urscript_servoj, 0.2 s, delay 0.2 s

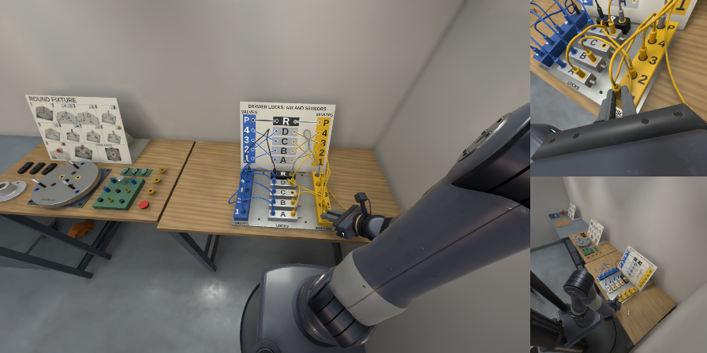R joints 47 24 134 72 52 -151, 333 -47 72, 56 50 -66, 67 -74 0, 13. Torso joints 502. Base. Camera 16 158 662, 63 4 -78, 6 -100 0
servoj([0.8189, 0.4114, 2.3418, 1.2634, 0.9038, -2.6382])
rq_move(226)
set_torso([0.502])
set_base([0.000, 0.000, 0.0000])

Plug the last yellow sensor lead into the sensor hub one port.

servoj([0.8181, 0.3681, 2.3372, 1.2278, 0.9182, -2.5810])
rq_move(254)
